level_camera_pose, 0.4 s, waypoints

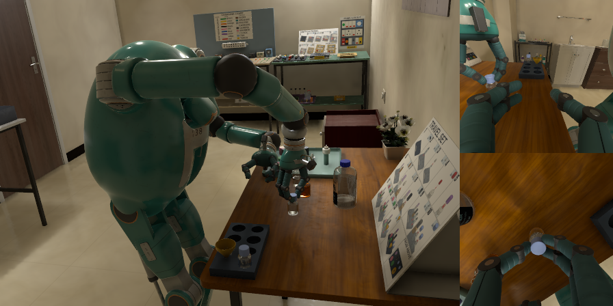R 143 526 1059, -4 100 0, -82 -4 -57, 13, tips 0 -15 145, 12 16 146, -12 15 146. L 48 507 1176, -28 16 -95, -96 0 28, 44, tips 0 31 145, 12 -31 147, -12 -30 146. Base. Camera 587, -3 34 94, 100 8 0
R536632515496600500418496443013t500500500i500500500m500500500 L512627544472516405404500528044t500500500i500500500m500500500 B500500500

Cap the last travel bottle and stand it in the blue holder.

R536633514496600502400496509000t500523489i500479491m500481492 L512627544474516405404500526045t500501500i500499500 B499500500
